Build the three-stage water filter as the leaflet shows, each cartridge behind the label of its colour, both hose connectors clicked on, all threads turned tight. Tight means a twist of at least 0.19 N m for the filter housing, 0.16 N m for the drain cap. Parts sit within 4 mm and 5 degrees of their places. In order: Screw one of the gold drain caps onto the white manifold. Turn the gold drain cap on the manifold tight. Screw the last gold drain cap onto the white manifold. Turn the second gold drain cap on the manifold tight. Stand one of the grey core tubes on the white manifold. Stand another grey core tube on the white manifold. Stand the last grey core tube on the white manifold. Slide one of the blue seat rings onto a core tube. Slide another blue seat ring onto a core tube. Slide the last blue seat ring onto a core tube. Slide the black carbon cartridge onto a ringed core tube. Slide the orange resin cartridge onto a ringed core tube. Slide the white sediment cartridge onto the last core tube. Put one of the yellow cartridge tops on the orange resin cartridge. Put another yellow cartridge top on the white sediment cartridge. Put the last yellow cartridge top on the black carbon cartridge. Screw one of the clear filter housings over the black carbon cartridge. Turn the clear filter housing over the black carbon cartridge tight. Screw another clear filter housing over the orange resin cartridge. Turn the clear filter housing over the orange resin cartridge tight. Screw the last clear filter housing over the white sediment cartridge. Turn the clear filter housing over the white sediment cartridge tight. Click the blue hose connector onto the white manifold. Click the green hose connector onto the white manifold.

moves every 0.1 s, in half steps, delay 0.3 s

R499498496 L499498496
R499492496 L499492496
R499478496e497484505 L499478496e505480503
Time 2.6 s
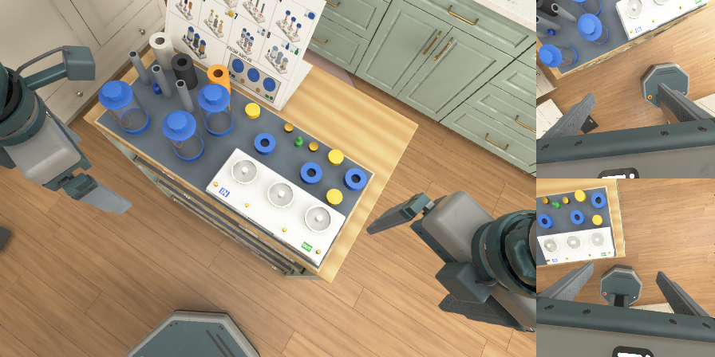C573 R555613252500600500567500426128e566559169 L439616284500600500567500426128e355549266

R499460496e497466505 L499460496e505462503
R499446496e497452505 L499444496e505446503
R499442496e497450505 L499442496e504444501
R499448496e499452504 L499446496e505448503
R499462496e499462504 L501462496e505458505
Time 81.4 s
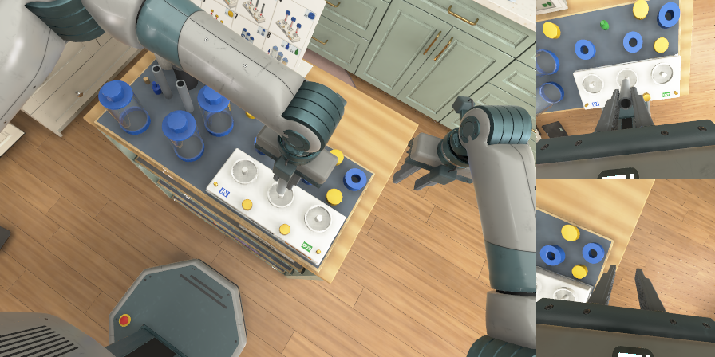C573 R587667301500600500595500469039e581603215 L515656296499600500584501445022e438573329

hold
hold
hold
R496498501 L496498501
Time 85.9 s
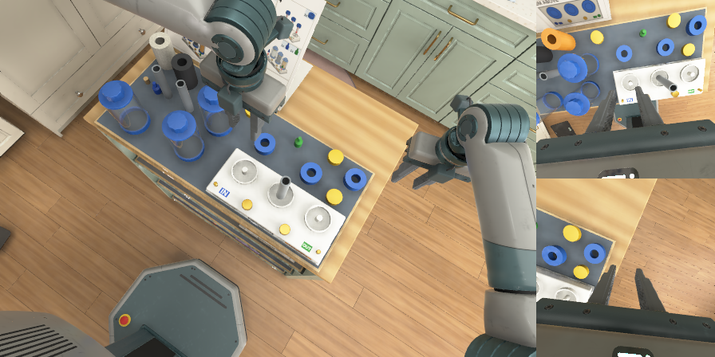C573 R586667301500600500595500469039e581603216 L491640320500600500584500445040e411566339

L393524601500500500500e395530514
L396534602e404534510
L400546596e412540507
L410558586e425544504
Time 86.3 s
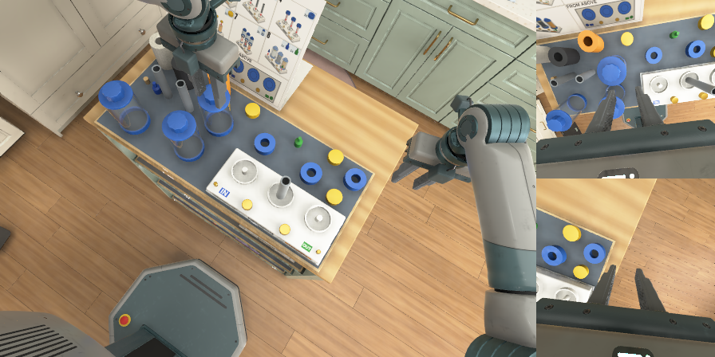C573 R586667301500600500595500469039e581603215 L473643339500600500584500445040e390569344

L431564565e450542503
L454566542
L477546520
hold
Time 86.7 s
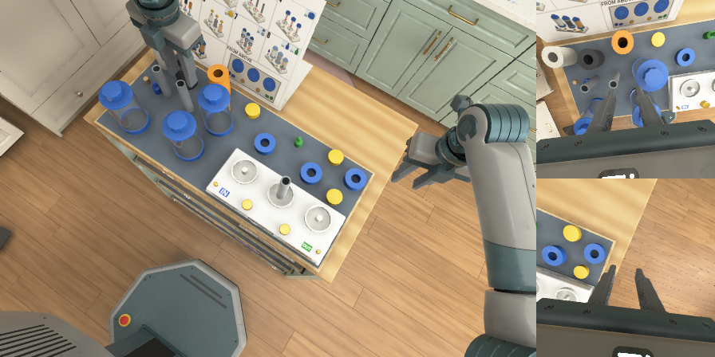C573 R586667301500600500595500469039e581603216 L456651355500600500584499445040e373575346

hold
hold
hold
hold
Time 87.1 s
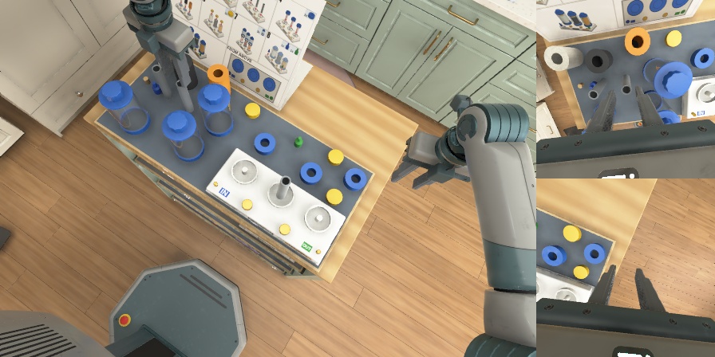C573 R586667301500600500595500469039e581603216 L452659360500600500584500445040e368580346

hold
L500498497
L502498496
hold
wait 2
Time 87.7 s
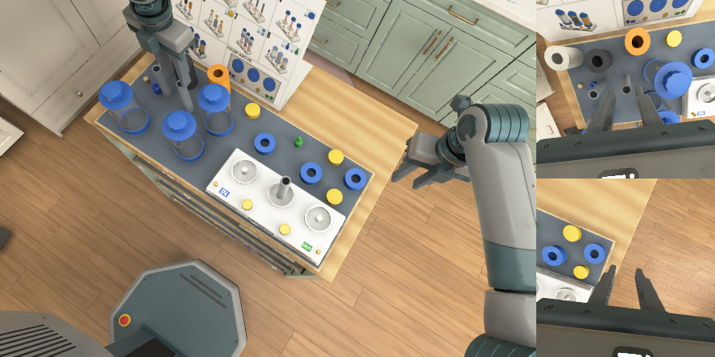C573 R586667301500600500595500469039e581603216 L452659359500600500584500445040e368580346

L499514498
L499530498
L499554498
L499566498
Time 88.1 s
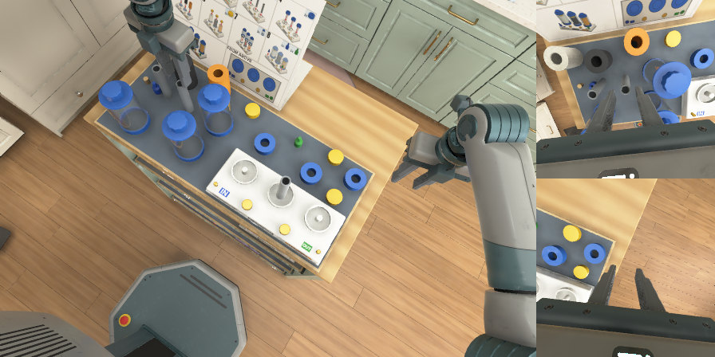C573 R586667301500600500595500469039e581603216 L452659359500600500584500445040e368580346

L499570498
L498560497
L499538498
hold
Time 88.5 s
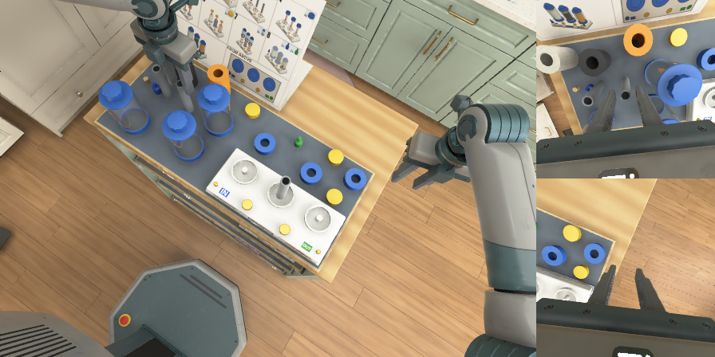C573 R586667301500600500595500469039e581603216 L452669359500600500584500445040e369584346

hold
hold
L499498498500500500460
hold
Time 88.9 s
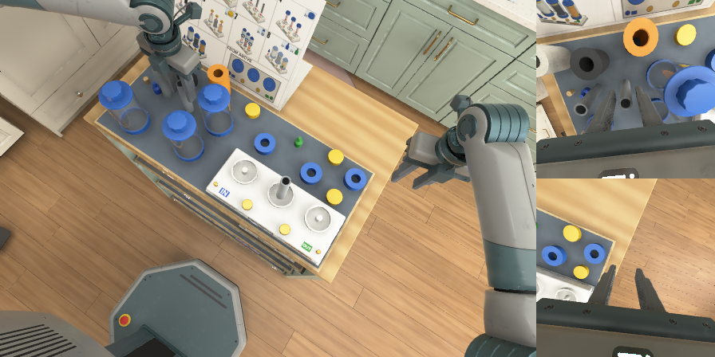C573 R586667301500600500595500469039e581603216 L452675359500600500584500445040e370589347

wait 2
L498492497
L498458497
L499416498
L500374497
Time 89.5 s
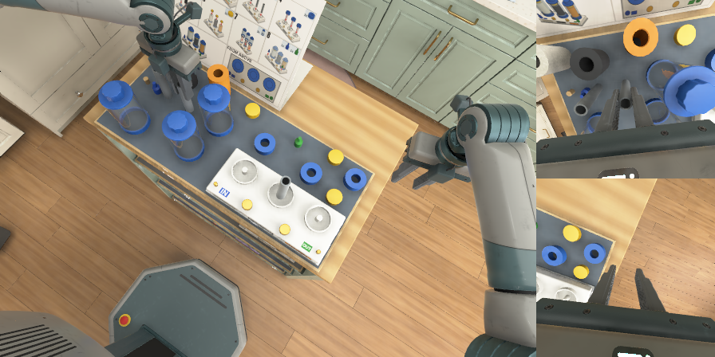C573 R586667301500600500595500469039e581603216 L452675359500600500584500445022e370589347

L504354492e505430494
L515346481e517424492
L533350467e536420491
L554364449
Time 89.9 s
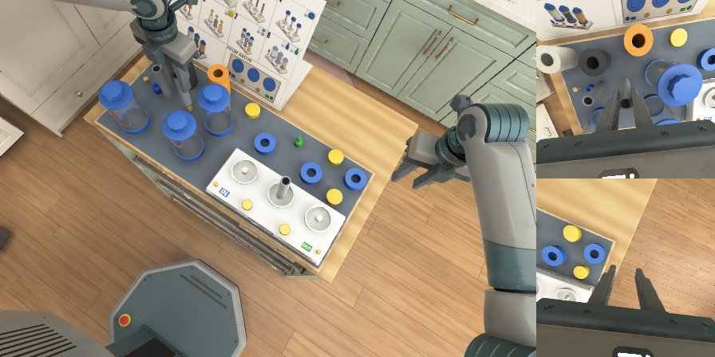C573 R586667301500600500595500469039e581603216 L452664359500600500584500445022e368584346

L574382432
L589404415
L600424404
L607446396e614458481
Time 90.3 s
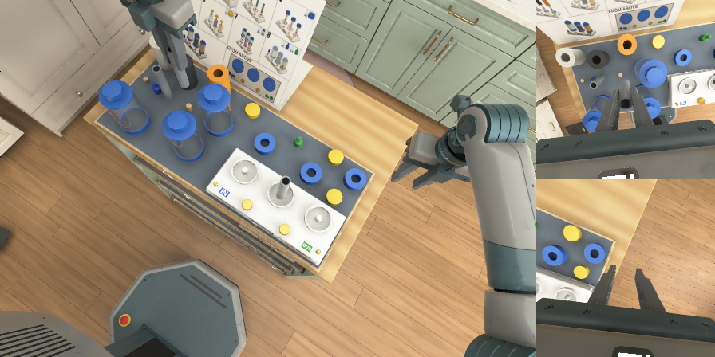C573 R586667301500600500595500469039e581603216 L457638355500600500584500445022e372570345

L611462395e622464475
L614478393e625472470
L614490393e627484466
L615502390e629492462
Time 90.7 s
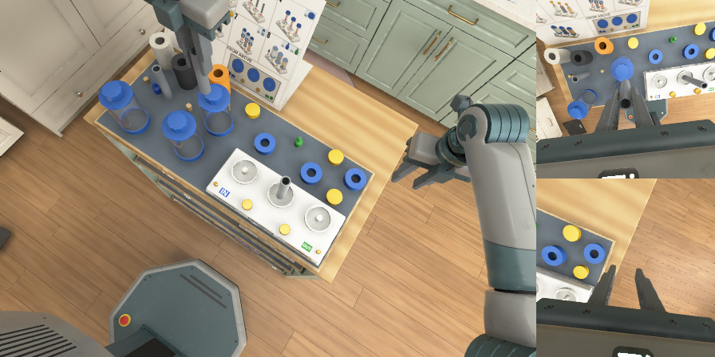C573 R586667301500600500595500469039e581603216 L474623339499600500584501445022e389561342

L613512391e627498456
L612524392
L611534395
L608544398
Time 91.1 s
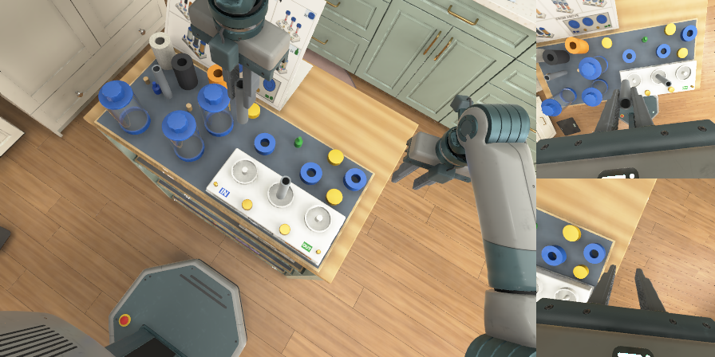C573 R586667301500600500595500469039e581603216 L495621321499600500584501445022e411556336

L605554400
L600566404e613540434
L595580410e606548432
L582596423
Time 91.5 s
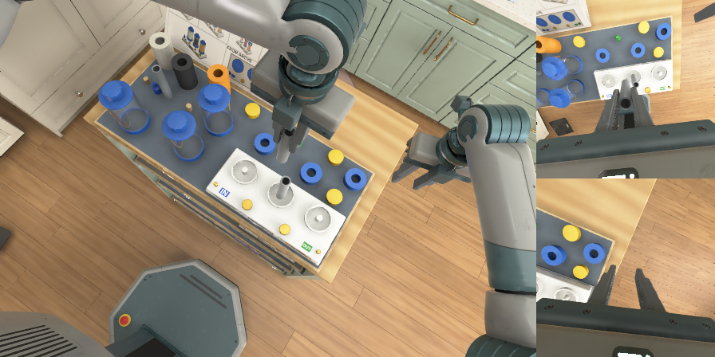C573 R586667301500600500595500469039e581603216 L515626302499600500584501445022e434558327

L566608438
L541606461
L518590481
L502556496
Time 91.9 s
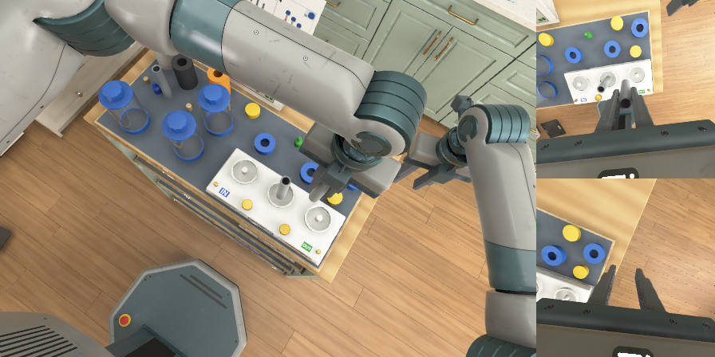C573 R586667301500600500595500469039e581603216 L533640286499600500584501445022e453565315

L496524498
L496504498
hold
hold
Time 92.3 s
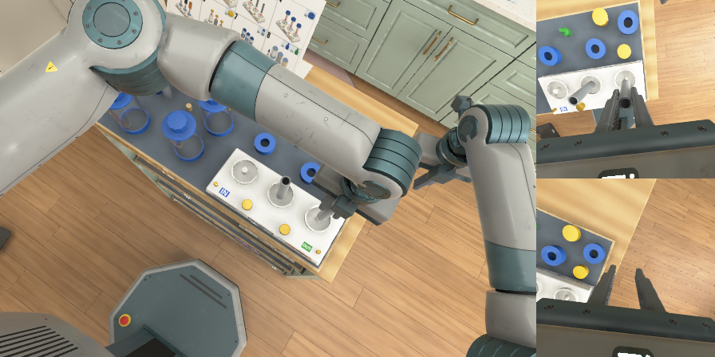C573 R586667301500600500595500469039e580603216 L538657281499600500584500445022e460576311

hold
hold
L494498502
hold
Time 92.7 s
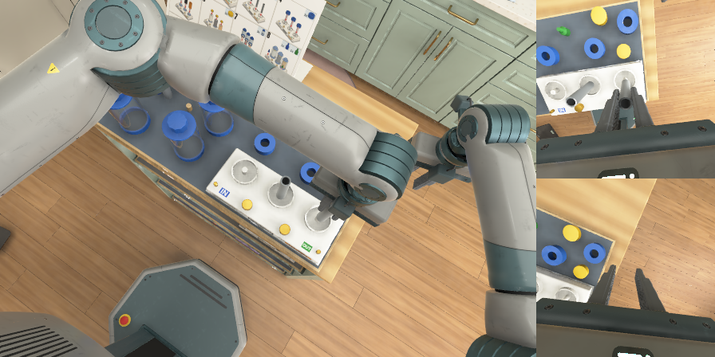C573 R586667301500600500595500469039e581603216 L538657281500600500584500445022e460577311

L494498502
hold
hold
hold
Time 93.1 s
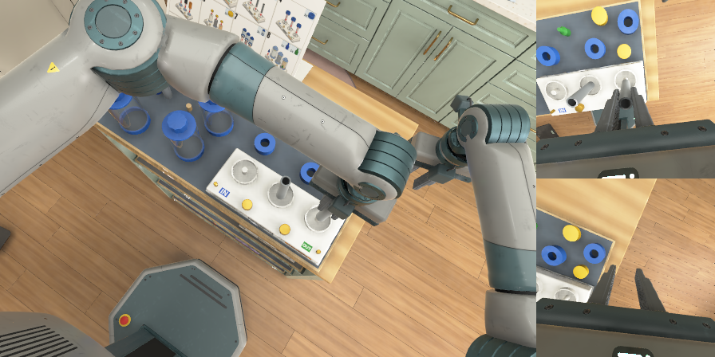C573 R586667301500600500595500469039e581603216 L538657281500600500584500445022e459577312

L497506500
L497516500
L496526498
L496528498
L496520498
hold
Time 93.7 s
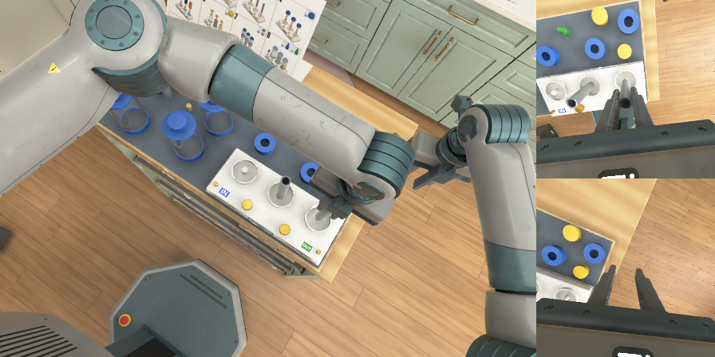C573 R586667301500600500595500469039e581603216 L538659281500600500584500445022e459577312

hold
hold
L497506500
L497516500
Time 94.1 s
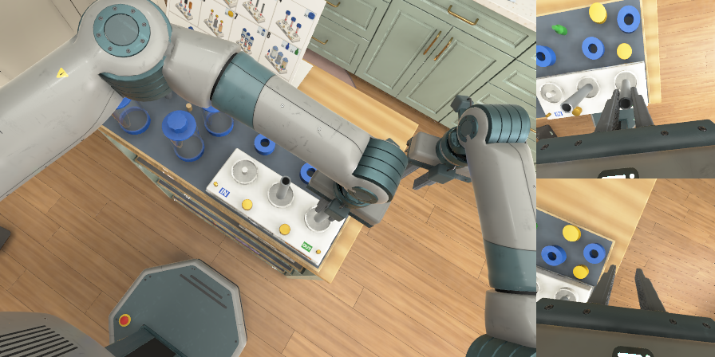C573 R586667301500600500595500469039e581603216 L538663281500600500584500445022e460580312

L497520500
L497516500
L497508500
hold
hold
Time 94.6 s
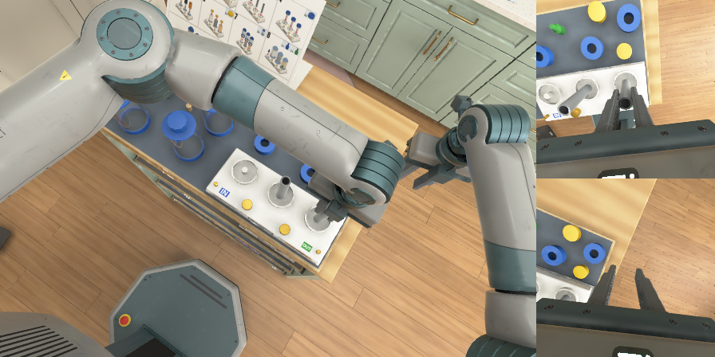C573 R586667301500600500595500469039e581603216 L538665281500600500584500445022e460582312

hold
L496500498500500500518
hold
hold
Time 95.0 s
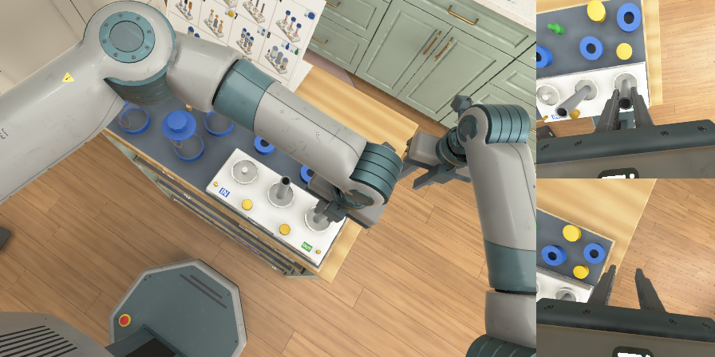C573 R586667301500600500595500469039e581603216 L538666281500600500584500445022e460582312

hold
L497490500
L497456500
L494416502
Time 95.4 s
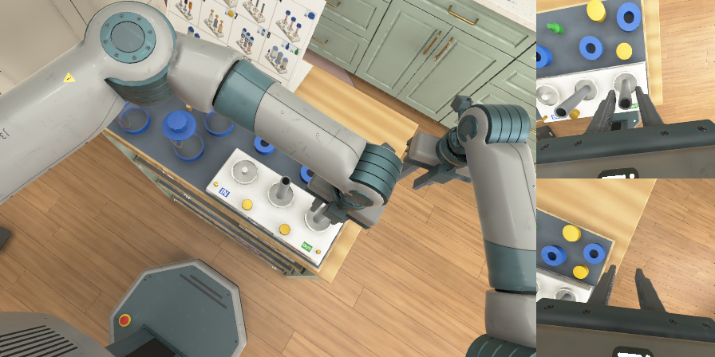C573 R586667301500600500595500469039e581603216 L538667281500600500584500445040e460583312

L483380511
L467370525e468428517
L438384550e439432542
L412408572e415442560
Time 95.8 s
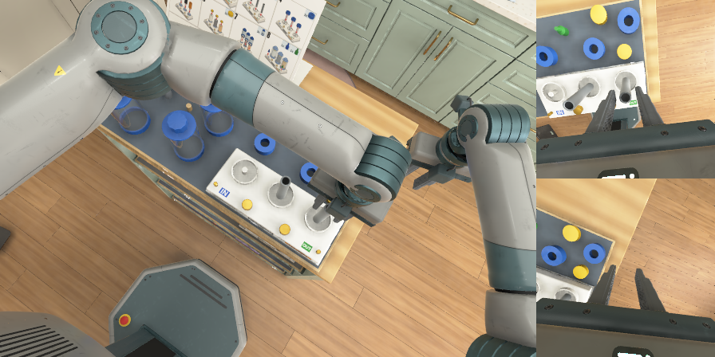C573 R586667301500600500595500469039e581603216 L538658281500600500584500445040e459579312

L390442594e393466577
L381466601e384482578
L376488604e378498578
L376500604e378506570
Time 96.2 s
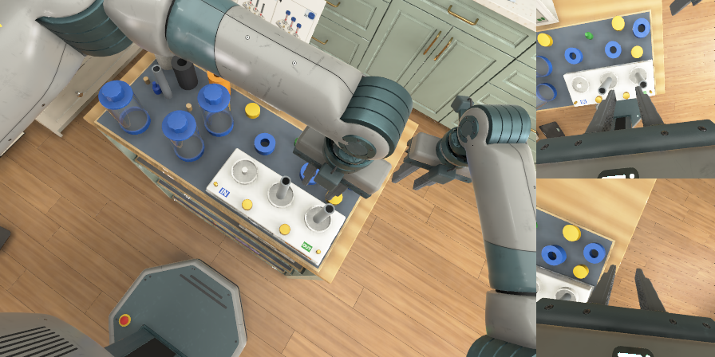C573 R586667301500600500595500469039e581603216 L527639291500600501584500445040e449567319

L376510604e373514564
L375518603e372522557
L375522603e372528550
L377526603e373528541
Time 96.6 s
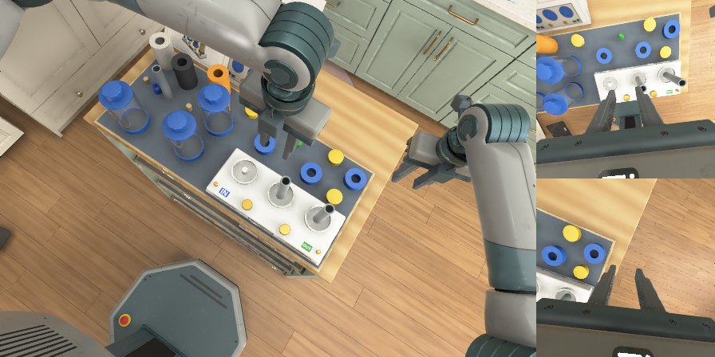C573 R586667301500600500595500469039e581603216 L506637309501600500584499445040e427564333

L377530603e374530533
L379534602e378532525
L378538600e381534518
L381538601e386536512
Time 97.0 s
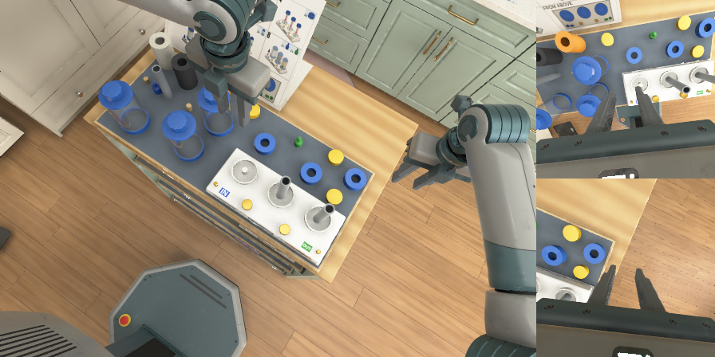C573 R586667301500600500595500469039e581603216 L485641327501600500584499445040e404567342

L381540601e391536505
L382542600e394538500
L383546597e404536495
L387544593e414534493
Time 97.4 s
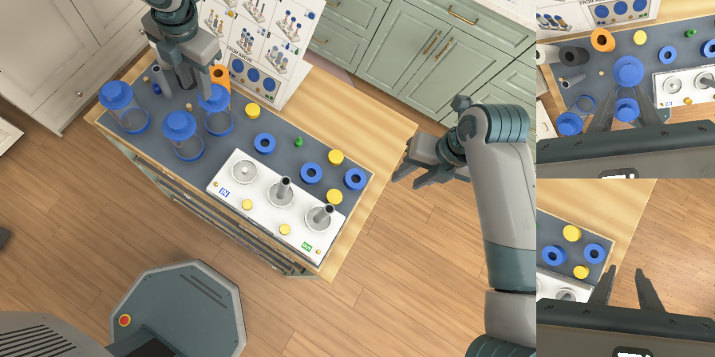C573 R586667301500600500595500469039e581603216 L464647345500600500584499445040e381573346

L402540582e430526490
L421532565
L452520539
hold
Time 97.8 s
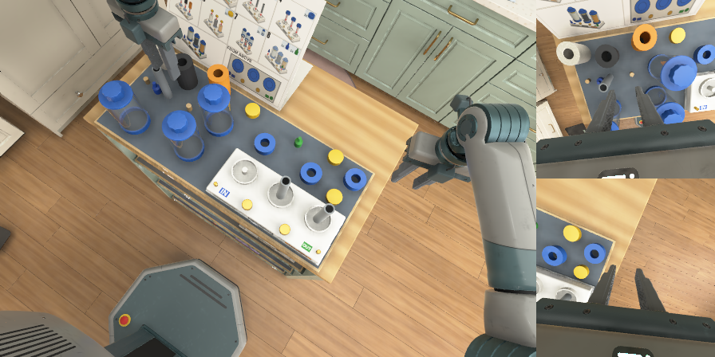C573 R586667301500600500595500469039e581603216 L444656363500600499584499445040e363579345

hold
hold
hold
hold
